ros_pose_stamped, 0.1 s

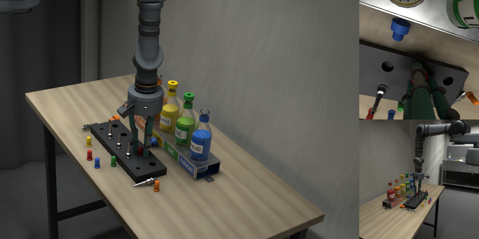R 530 -109 43, 0 0 -100, 87 -50 0, 27. Camera -137 -1221 883, 51 71 -49, 84 -54 9
pose: {position: {x: 0.5303, y: -0.1088, z: 0.0427}, orientation: {x: 0.865, y: 0.502, z: 0.002, w: 0.001}}
gripper: {position: 0.0270}

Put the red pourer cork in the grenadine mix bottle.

pose: {position: {x: 0.5310, y: -0.1079, z: 0.0674}, orientation: {x: 0.865, y: 0.502, z: 0.002, w: 0.001}}
gripper: {position: 0.0183}
